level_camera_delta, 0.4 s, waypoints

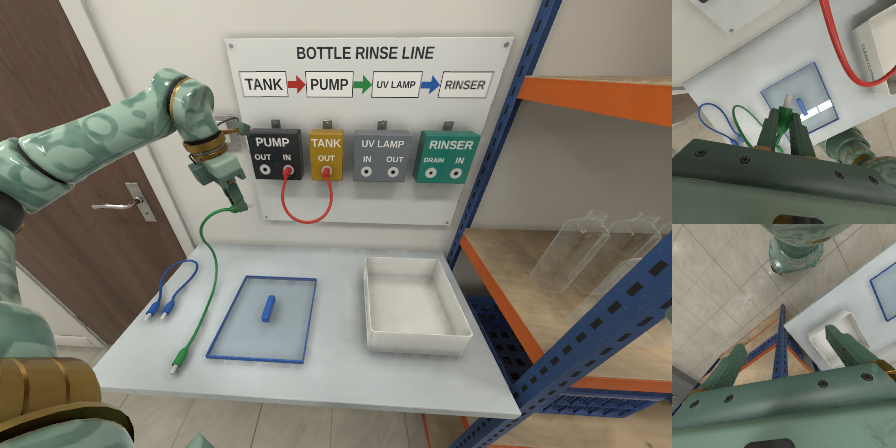R 257 115 46, 0 100 0, -88 0 48, 110. L -218 250 446, 12 98 16, 72 3 -70, 17. Base. Head 29 34. Camera 1389, 0 57 82, 100 0 0

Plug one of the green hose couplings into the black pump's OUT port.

R500500500500500500500 L524469557512441497483 B500500500 E499500
